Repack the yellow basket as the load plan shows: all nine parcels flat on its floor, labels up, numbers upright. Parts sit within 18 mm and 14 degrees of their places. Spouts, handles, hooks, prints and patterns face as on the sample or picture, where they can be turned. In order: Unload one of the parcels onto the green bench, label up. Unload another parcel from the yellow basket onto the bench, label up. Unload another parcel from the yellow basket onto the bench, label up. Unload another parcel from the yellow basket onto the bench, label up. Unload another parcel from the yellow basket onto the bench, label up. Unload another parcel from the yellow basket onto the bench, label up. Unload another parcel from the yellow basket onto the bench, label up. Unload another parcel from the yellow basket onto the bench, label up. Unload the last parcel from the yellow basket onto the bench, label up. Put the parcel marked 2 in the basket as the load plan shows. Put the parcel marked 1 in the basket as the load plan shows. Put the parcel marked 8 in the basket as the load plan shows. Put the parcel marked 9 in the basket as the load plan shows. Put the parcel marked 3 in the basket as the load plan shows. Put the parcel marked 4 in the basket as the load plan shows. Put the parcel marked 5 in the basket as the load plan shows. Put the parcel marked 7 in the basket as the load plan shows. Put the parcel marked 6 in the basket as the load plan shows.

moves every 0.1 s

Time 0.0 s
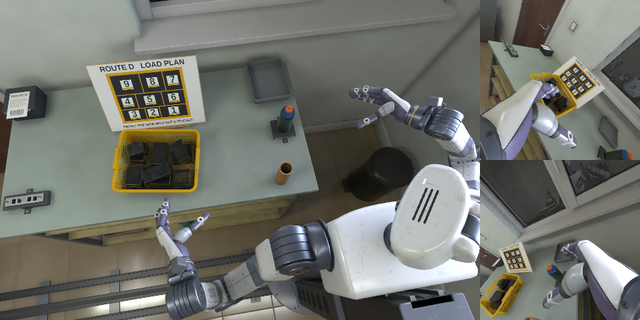C569 R591687366410543494495504600096t515488623i521606624m504606625r487607622l472604602e694725338 L467690289535538586594488467096t515512623i521394624m504394625r487393622l472396602e491750235

hold
R500498500 L500498500
R500493500e500494500 L500494500e500494500
R500487500e500487499 L500487500e501487500
R500481500e500480499 L500481500e501481500
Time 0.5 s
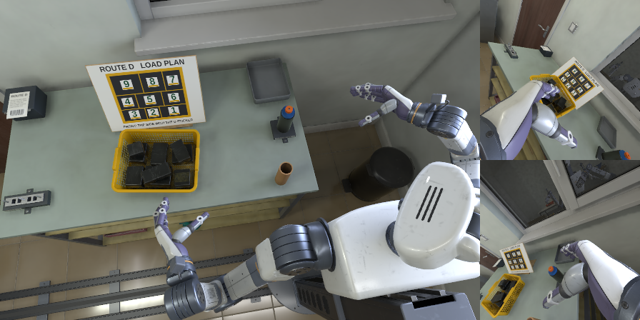C569 R591683366410543494495504600096t515488623i521606624m504606625r487607622l472604602e694722338 L467686289535538586594488467096t515512623i521394624m504394625r487393622l472396602e491748235

R500477500e500477502 L500476500e498477499
R500473500e499474504 L500473500e495474498
R500475500e499476502 L500475500e497476499
R500479500e500479500 L500479500e500479501
R500479500e500479500 L500479500e501479501
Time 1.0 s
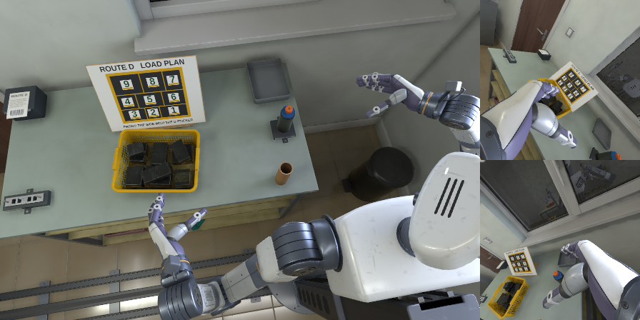C569 R591670366410543494495504600096t515488623i521606624m504606625r487607622l472604602e694710339 L467673289535538586594488467096t515512623i521394624m504394625r487393622l472396602e490735235

R500479500e500479500 L500479500e501479500
R500479500e500479500 L500479500e500479500
R500479500e500479500 L500479500e500479500
R500479500e500479500 L500479500e501479500
R500479500e500479500 L500479500e501479500
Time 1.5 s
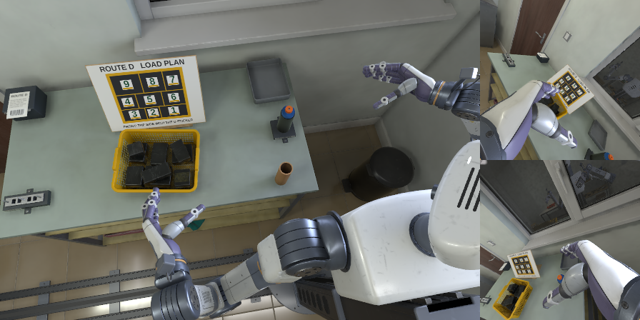C569 R591659366410543494495504600096t515488623i521606624m504606625r487607622l472604602e694698339 L467662289535538586594488467096t515512623i521394624m504394625r487393622l472396602e490724235

R500479500e500479500 L500479500e500479500
R500479500e500479500 L500479500e500479500
R500479500e500479499 L500480500e501480501
R500481500e501481498 L500482500e504481501
R500486500e502484495 L500486500e507485502
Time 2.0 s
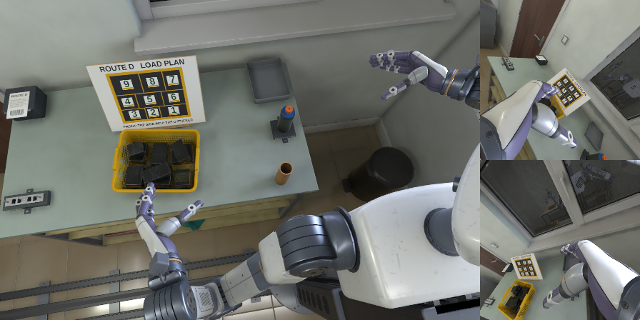C569 R591648366410543494495504600096t515488623i521606624m504606625r487607622l472604602e694687339 L467652289535538586594488467096t515512623i521394624m504394625r487393622l472396602e490713235

R500493500 L500492500e505491502
Le501497501
hold
hold
hold
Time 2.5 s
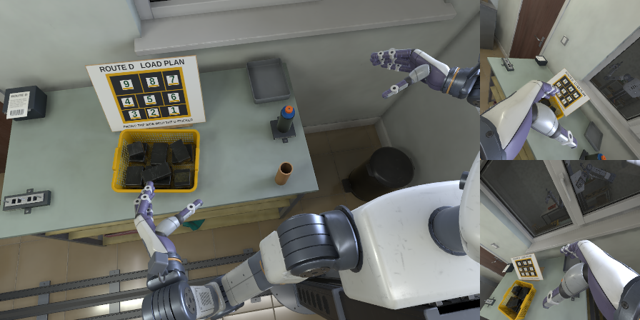C569 R591647366410543494495504600096t515488623i521606624m504606625r487607622l472604602e694685338 L467651289535538586594488467096t515512623i521394624m504394625r487393622l472396602e491711235

hold
B500502500
B500507500
B500514500
B500522500
B500530500
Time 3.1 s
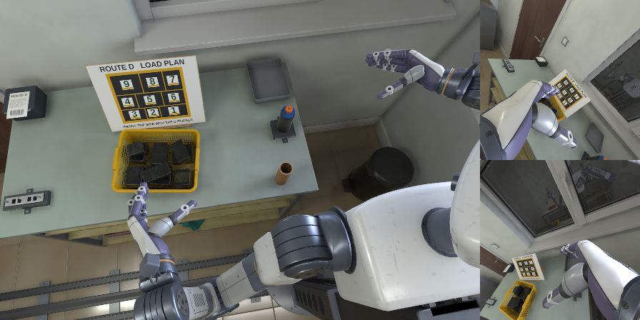C569 R586647365410542494495504600096t515488623i521606624m504606625r487607622l472604602e689685337 L462650288535538586594489467096t515512623i521394624m504394625r487393622l472396602e486711234

B501536499
B501542499
B500548499
B500554500
B501558500
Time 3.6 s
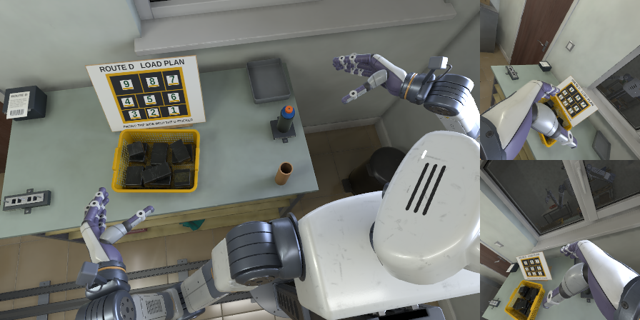C569 R563647362410542494495504600096t515488623i521606624m504606625r487607622l472604602e666685333 L439650285535538586594489467096t515512623i521394624m504394625r487393622l472396602e462711231

B501562499
B500565499
B500568499
B500570499
B500572499
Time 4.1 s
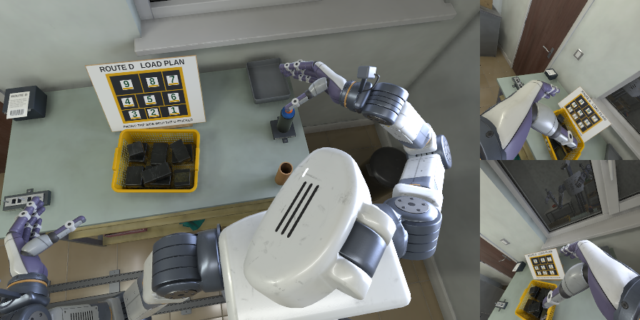C569 R527647356410542494496504600096t515488623i521606624m504606625r487607622l472604602e631685327 L403651279535538586593489466096t515512623i521394624m504394625r487393622l472396602e427711225

B501572500
B501573500
B500573499
B500570499
B500567499
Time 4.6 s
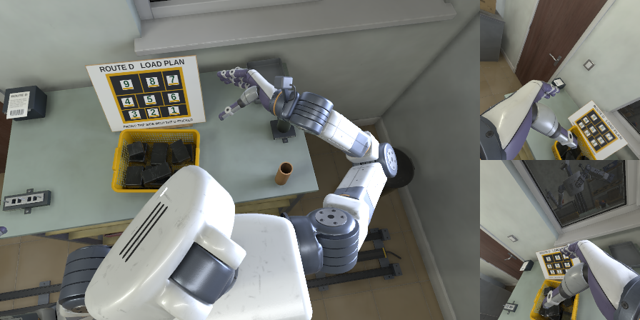C569 R488647350410543495496504600096t515488623i521606624m504606625r487607622l472604602e592685321 L364651274536538585593488466096t515512623i521394624m504394625r487393622l472396602e388711220

B500564499
B500561499
B500557500
B500552500
B500546499
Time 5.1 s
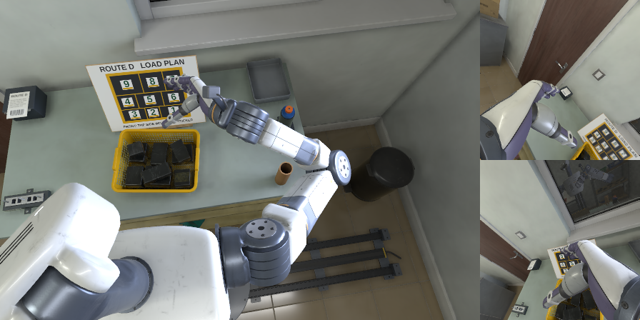C569 R457647345410543495496504600096t515488623i521606624m504606625r487607622l472604602e561685316 L332651269536538585593488466096t515512623i521394624m504394625r487393622l472396602e357711215

B500540499
B500533500
B500527500
B500520500
B500513500
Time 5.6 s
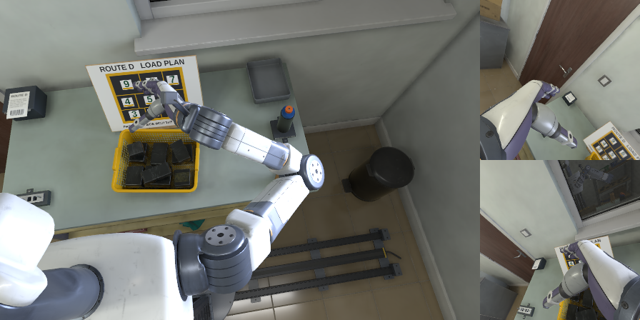C569 R440647342410543495496504600096t515488623i521606624m504606625r487607622l472604602e544685313 L315651266536538585593488466096t515512623i521394624m504394625r487393622l472396602e340711212

hold
hold
hold
hold
hold
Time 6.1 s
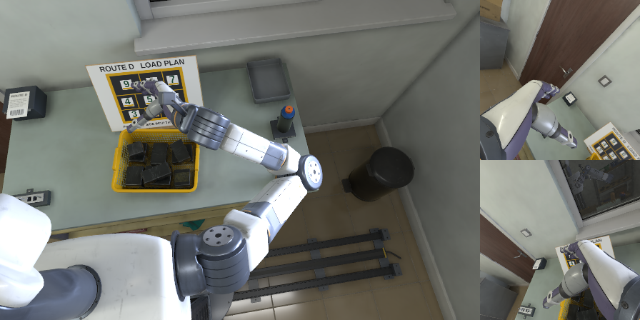C569 R440647342410542495496504600096t515488623i521606624m504606625r487607622l472604602e543685313 L315650266536538585593489466096t515512623i521394624m504394625r487393622l472396602e339711212

hold
hold
L501500502
L501499504500502501500
L501499507501503501500
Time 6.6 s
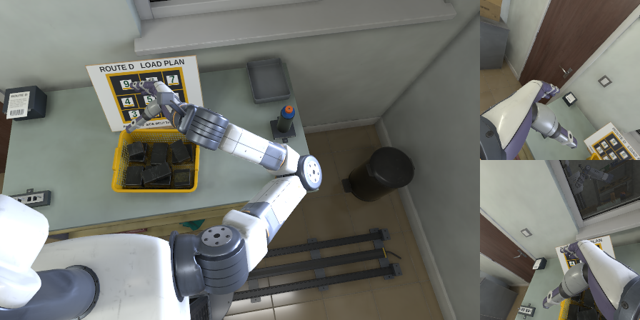C569 R440647342410543495496504600096t515488623i521606624m504606625r487607622l472604602e543685313 L315651267537538585593489465096t515512623i521394624m504394625r487393622l472396602e339711212

L500500510501504501500
L500500514501505502500
L501499517501506503500e495501511
L502498520502507503500e494501514
L503499524502509503500e494500514
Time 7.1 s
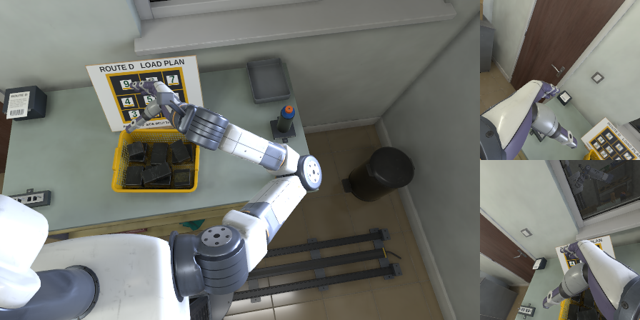C569 R440647342410543495496504600096t515488623i521606624m504606625r487607622l472604602e543685313 L316650274543538582589493456096t515512623i521394624m504394625r487393622l472396602e337711217

L503499527502510504500e494500514
L505498529502510505500e493500515
L507497531502510505500e493499517
L509497533503511506500e493499519
L511497536503512507500e493499520
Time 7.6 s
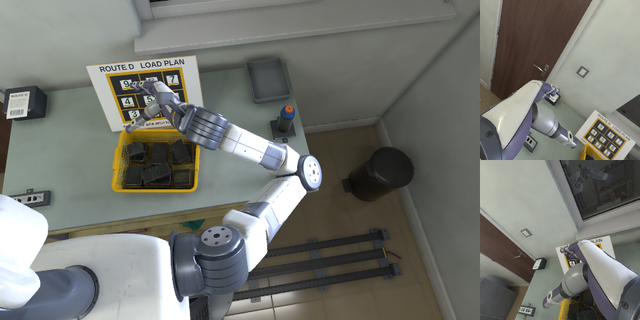C569 R440647342410543495496504600096t515488623i521606624m504606625r487607622l472604602e543685313 L319649290555539574579503439096t515512623i521394624m504394625r487393622l472396602e333711225

L514498538503513507500e492498520
L517497539503513508500e492497521
L520497541504513508500e492497522
L523497541504514509500e493496523
L526498542504514510500e493495523
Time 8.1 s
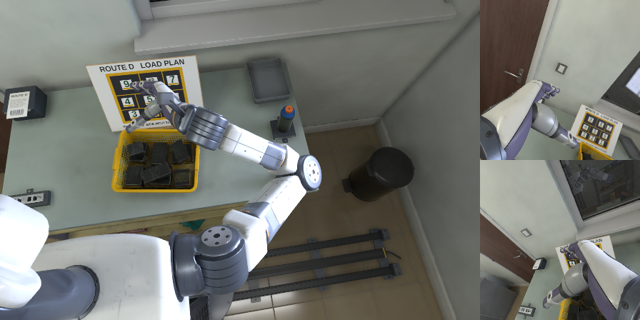C569 R439647342410543495496504600096t515488623i521606624m504606625r487607622l472604602e543685313 L329648310566544561560517422096t515512623i521394624m504394625r487393622l472396602e328709236

L529499541504514511500e493493523
L532500540504514511500e493493523
L535501539504514511500e493492523
L537504538504513512500
L539506537505513513500
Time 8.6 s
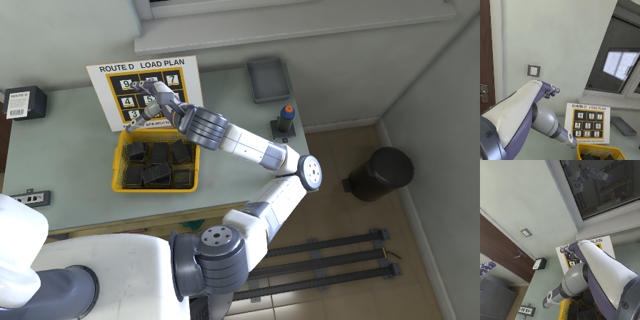C569 R439647342410543495496504600096t515488623i521606624m504606625r487607622l472604602e543685313 L346649331570555546533532411096t515512623i521394624m504394625r487393622l472396602e324704248

L541508535505513513500
L541510532504513514500e493488521
L542513529504513514500e491486518
L540516525504512514500e493487517
L540519522505512514500e495488517
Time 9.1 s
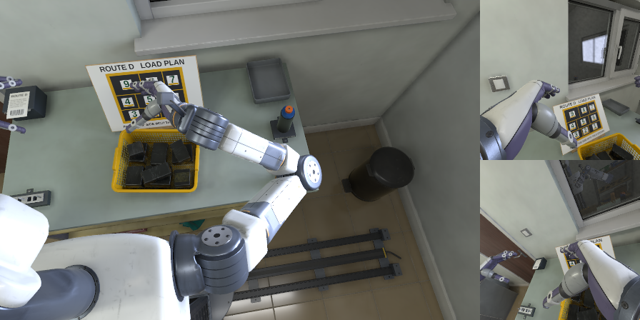C569 R440647342410543495496504600096t515488623i521606624m504606625r487607622l472604602e543685313 L367656347563570534501543410096t515512623i521394624m504394625r487393622l472396602e320698259

L539522520505512515500e494487516
L537525518504511515500e494486515
L533526515504511515500e495486513
L530528512504511514500e495486512
L528530510504510514500e495486511
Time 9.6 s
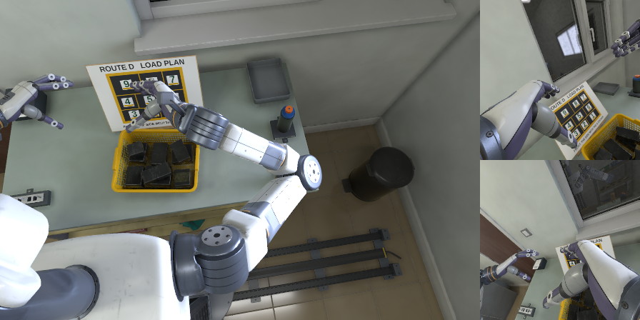C569 R440647342410543495496504600096t515488623i521606624m504606625r487607622l472604602e543685313 L385669356549583527470545416096t515512623i521394624m504394625r487393622l472396602e317690267

L524531508504509513500e495487509
L520531506504509513500e495487508
L517532504503509513500e494487507
L514532502503508512500e495488506
L510531501503508511500e496489505
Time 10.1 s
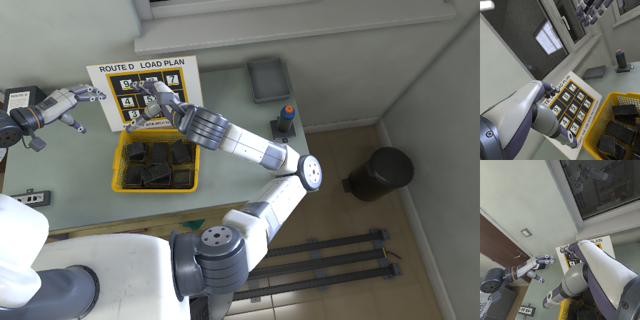C569 R440647342410543495496504600096t515488623i521606624m504606625r487607622l472604602e543685313 L395686359532591526447540425096t515512623i521394624m504394625r487393622l472396602e315683272

L508529500502508511500e496489505
L505527499502507510500e497489505
L503525499502506509500e497491503
L502524498502505508500e497492502
L501521498502505507500e497492502
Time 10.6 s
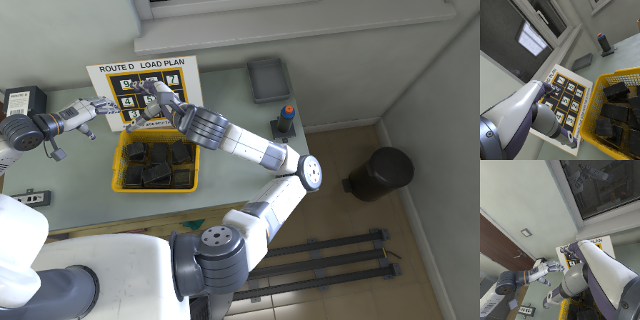C569 R440647342410543495496504600096t515488623i521606624m504606625r487607622l472604602e543685313 L397701358519595526432532434096t515512623i521394624m504394625r487393622l472396602e313678274

L500518498501504506500e498494502
L499515498501503505500e498495501
L499513498501503504500e498495501
L499510498501503504500e499496501
L499507499e500498501
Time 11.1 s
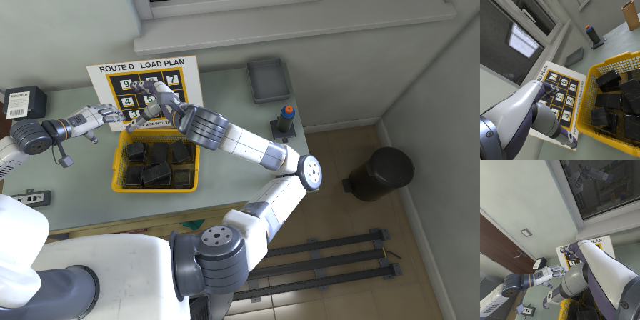C569 R440647342410543495496504600096t515488623i521606624m504606625r487607622l472604602e543685313 L396708357512596527425526439096t515512623i521394624m504394625r487393622l472396602e312676275

Le500499501
hold
L500500500
hold
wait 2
R499500498499499501500
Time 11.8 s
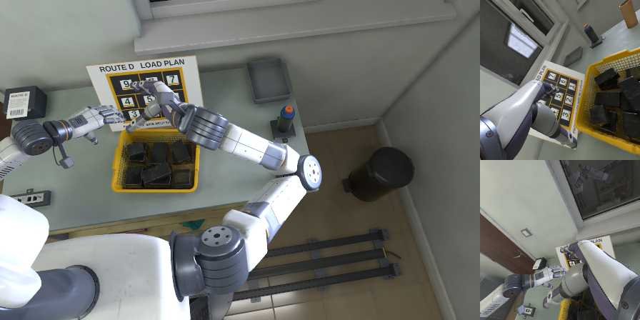C569 R440647342410543495496504600096t515488623i521606624m504606625r487607622l472604602e543685313 L396709357511596527425526440096t515512623i521394624m504394625r487393622l472396602e312675275

R496500496497498502500
R493501493495496503500e501498500
R491501490493494504500e503497499
R490500487490492506500e503498499
R489499484487491508500e502499499
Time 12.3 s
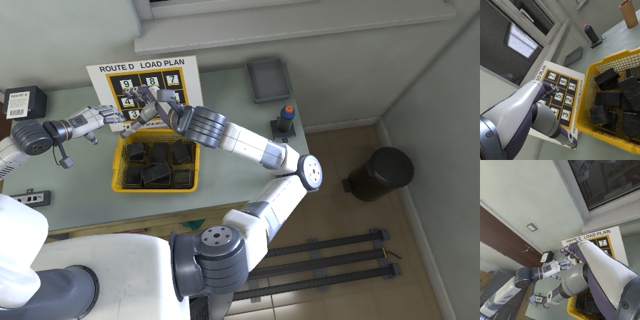C569 R436647337408535483487514598096t515488623i521606624m504606625r487607622l472604602e543685313 L396709357511596527425526440096t515512623i521394624m504394625r487393622l472396602e312675275

R488497482484490509500e502498500
R487495480482489510500e502497500
R487493478479489511500e502498500
R488490478475489513500e502498500
R490486480472489514500e503498500
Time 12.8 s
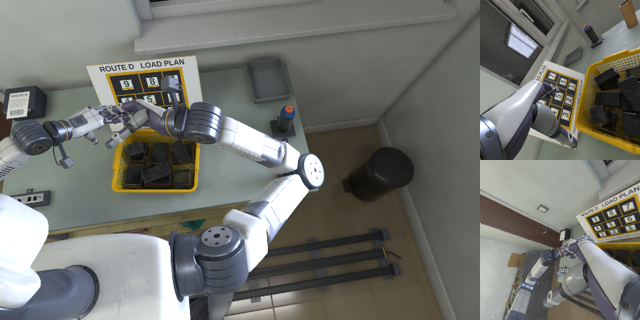C569 R429643325410506457464542583096t515488623i521606624m504606625r487607622l472604602e544684313 L396709357511596527425526440096t515512623i521394624m504394625r487393622l472396602e312675275

R493482482470489514500e502497500
R495479486466489515500e503497499
R497477491463490515500e503497499
R499475498460491515500e503497499
R501475507458492515500e503496499
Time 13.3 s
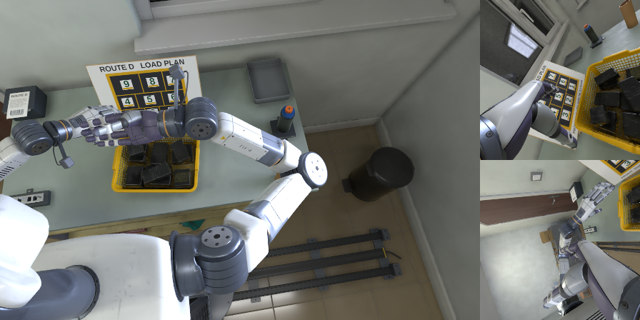C569 R427629319424454455437568537096t515488623i521606624m504606625r487607622l472604602e545682313 L396709357511596527425526440096t515512623i521394624m504394625r487393622l472396602e312675275

R503476516454494515500e503497499
R504479526452495514500e503497499
R505484534450496513500e503497499
R505492542450498511500e503497499
R506502548448499511500e503497499
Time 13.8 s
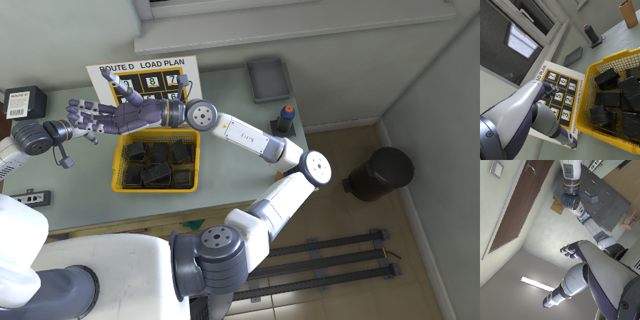C569 R430619336442419510420554473096t515488623i521606624m504606625r487607622l472604602e547680312 L396709357511596527425526440096t515512623i521394624m504394625r487393622l472396602e312675275

R506511552447501510500e504497499
R506522554447502509500e503497499
R506532552447503508500
R507543550447504506500
R508550543449505505500
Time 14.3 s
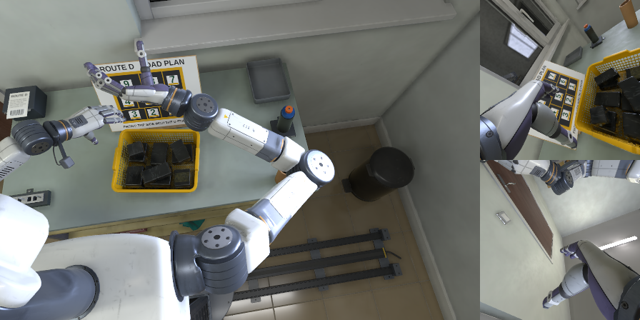C569 R433633366454457578414499449096t515488623i521606624m504606625r487607622l472604602e549678312 L396709357511596527425526440096t515512623i521394624m504394625r487393622l472396602e312675275

R508556536450506504500e504496499
R508560528451507503500e503497499
R509563520453507502500e503497499
R510562511456507501500e503495499
R510561504458507500500e503496499
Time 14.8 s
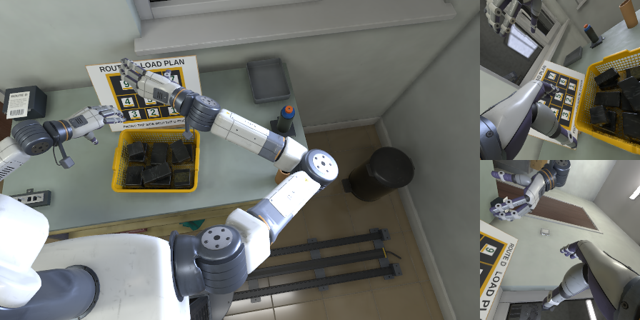C569 R438668380466532588410461479096t515488623i521606624m504606625r487607622l472604602e551677311 L396709357511596527425526440096t515512623i521394624m504394625r487393622l472396602e312675275

R511556497460507500500e502497499
R510552491463507499500
R510546488467506498500
R509539486471505498500
R509534484473505498500
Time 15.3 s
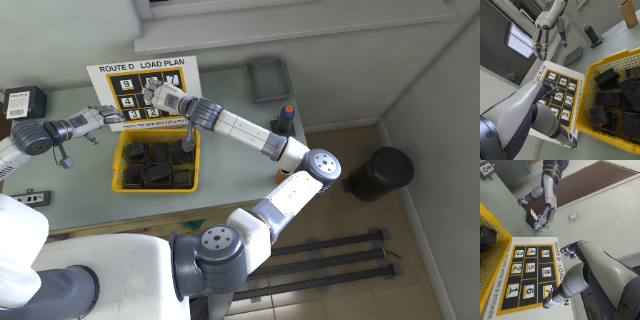C569 R444696375476580554409462516096t515488623i521606624m504606625r487607622l472604602e552675311 L396709357511596527425526440096t515512623i521394624m504394625r487393622l472396602e312675275

R508529484476505498500
R507522486481504499500
R505517487485503499500
R504513490488502499500
R503509493492501499500
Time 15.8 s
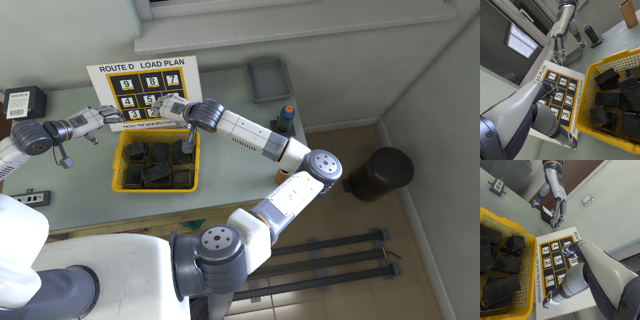C569 R448708366481595526410472534096t515488623i521606624m504606625r487607622l472604602e552675310 L396709357511596527425526440096t515512623i521394624m504394625r487393622l472396602e312675275

R501504496496501499500
hold
R500500500
hold
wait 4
Li501500500r500513502l500503502
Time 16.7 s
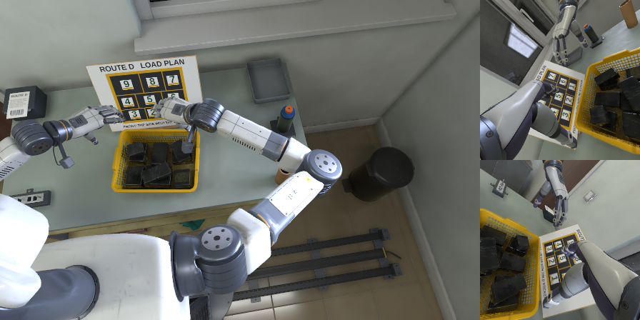C569 R448709365482596523410474535096t515488623i521606624m504606625r487607622l472604602e552675310 L396709357511596527425526440096t515512623i521394624m504394625r487393622l472396602e312675275

Li502500500m501500500r501546492l502524507
Li502500500m502500500r502561468l506556494
Lr502550450l507561465
Lr501520456l504538454
Lr501504475l501510464
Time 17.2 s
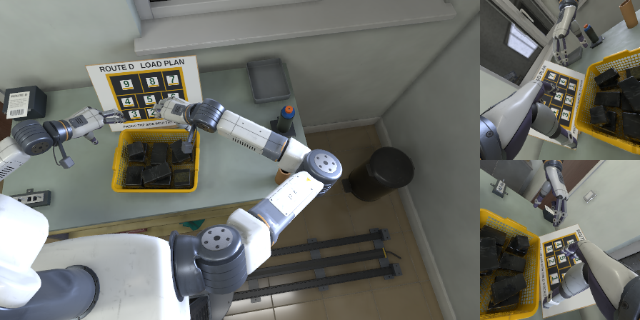C569 R448709365482596523410474535096t515488623i521606624m504606625r487607622l472604602e552675310 L396709357511596527425526440096t515512623i523394624m506394625r490460576l479462575e312675275

Ll500500488
Ll501500498
Lr500500498l501500498
Ri501500500r500487501l500497502 Ll500499497
Ri502500500m501500500r500460494l502476507 Lr500500499
Ri502500500m502500500r502439468l506444494 Ll500499499
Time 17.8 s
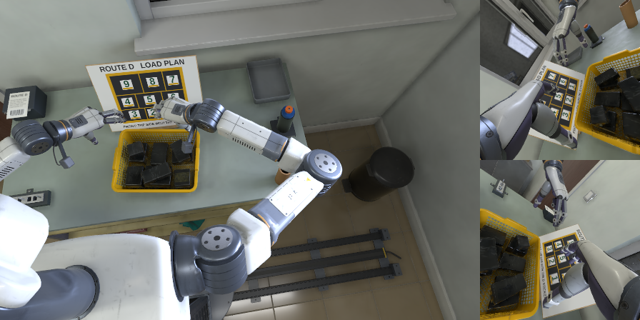C569 R448709365482596523410474535096t515488623i522605624m504606625r487578620l473589608e552675310 L396709357511596527425526440096t515512623i523394624m506394625r490460566l478461560e312675275

Rm502500500r503449451l507439465
Rr503475457l504463452
Rl502490467
Rl500501486
Rr500500495l500501495 Lt500498501i501503501m500502500
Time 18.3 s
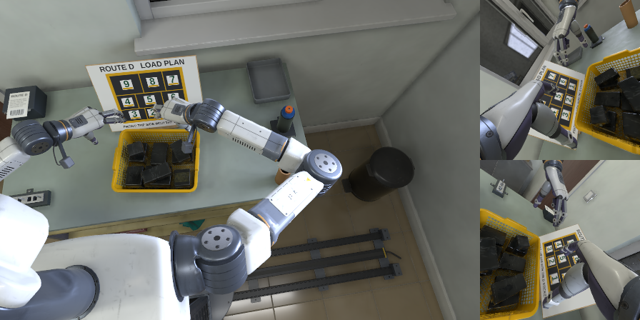C569 R448709365482596523410474535096t515488623i523606624m506606625r490539571l479539562e552675310 L396709357511596527425526440096t515512623i523395624m506394625r490460566l478461560e312675275

R504499501498500502500r500501495 L508504500499501501500t500488501i501515501m500512500
R511498502497501505500 L518509500497502502500t500489501
R521497504494503508500 L531516500495503503500t500487501i500511500m500512500
R528496505492504511500 L542521500494504503500t500488500m500512500
R532494506491505513500 L548524499493505504500t500495500i500505500m500505500
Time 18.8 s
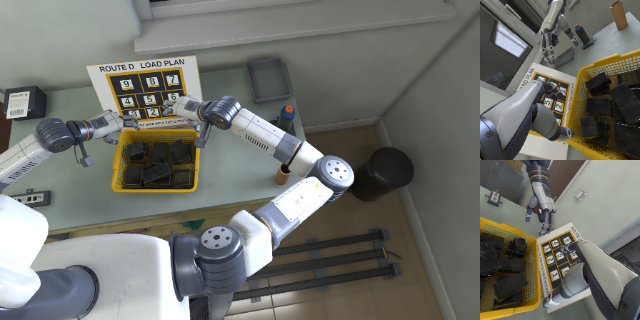C569 R457708367470594515415467542096t515488623i523606624m506606625r490540566l478539559e558672305 L410717357509598519421519442068t515494625i524411626m506412625r490460566l478461560e319680283

R533494506491505514500 L550525499493506504500t500496500m500505500
R533494506491505514500 L550525499493506504500t500498500i500504500m500503500
R533495506491505513500 L549526499493505504500t500494500i499500500
R533494506490505514500 L549525499493505504500t499500500i500501500
R532494506490505514500 L549525499493505504500t500495500i500504500m500503500
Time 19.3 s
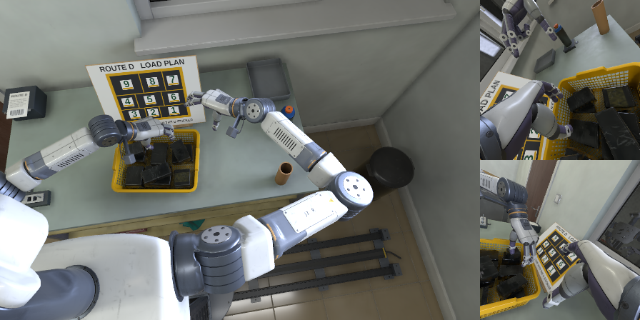C569 R472705369451587504428457554096t515488623i523606624m506606625r490540566l478539559e566669294 L433729356503600507415506448060t515490625i523414626m506415625r490460566l478461560e341688299

R532495506491505514500 L541521499494504503500t500501500i500501500m501500500
R531495505491505513500 L530516499496503502500
R525496504492504511500e505498490 L516509499498502501500
R517497503494503508500 L506503500m500499500e506498504
R510499501497502505500 L500500500500500500500
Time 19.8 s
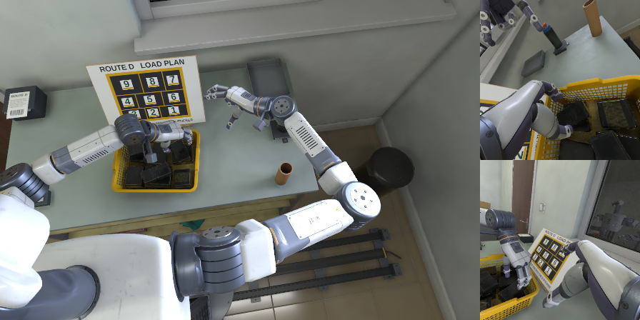C569 R486702372433574497443452566096t515488623i523606624m506606625r490540566l478539559e569669287 L447736356500600500412500452060t515491625i523416626m507415625r490460566l478461560e354690305

hold
R501500500499500500500
hold
hold
L500504500503500501500
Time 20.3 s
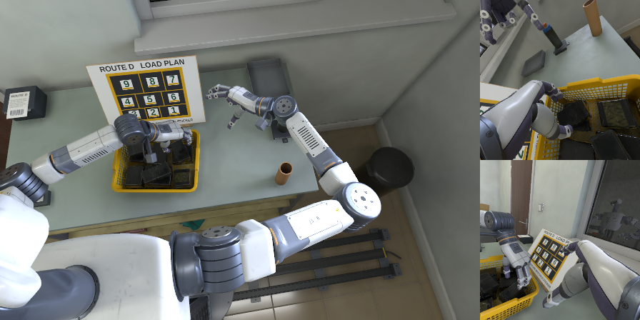C569 R487702372433574496444452567096t515488623i523606624m506606625r490540566l478539559e569668287 L447736356499600500412500452060t515491625i523416626m507415625r490460566l478461560e354690305

L500509500506500503500
L501514499509500505500m500501500
L502516499510500505500
L501519498508500504500
L500520500505500502500
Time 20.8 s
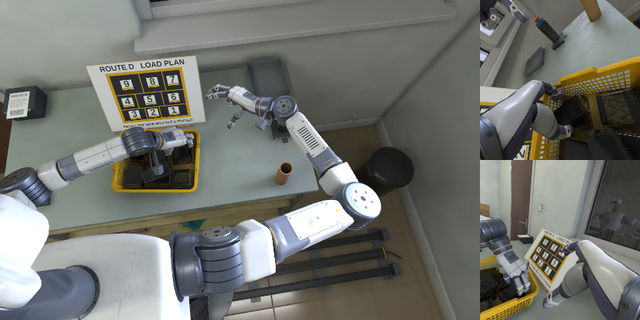C569 R487702372433574496444452567096t515488623i523606624m506606625r490540566l478539559e569668287 L447744356492599514412500452060t515491625i523416626m507416625r490460566l478461560e355693303

L500519500
L500516500
L500509500
hold
hold
hold
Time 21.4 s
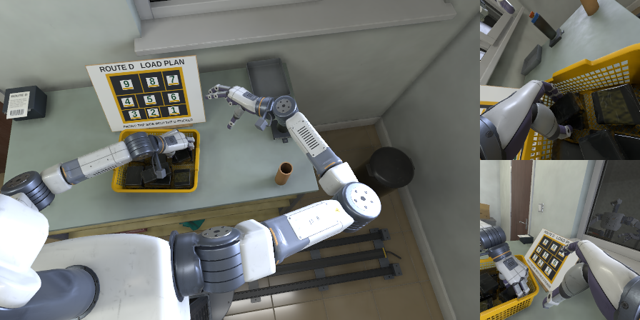C569 R487702372433574496444452567096t515488623i523606624m506606625r490540566l478539559e569668287 L447749356492598515412500452060t515491625i523416626m507416625r490460566l478461560e356696301

R497499500498500500500 Lt500496500i500505500m500505500
R494499500494500501500
R491497500490501502500 Lt500496500i500505500m500505500
R489497500487501502500 Lt500496500i500505500m500505500
R487496500486501502500 Lt500496500i500505500m500505500
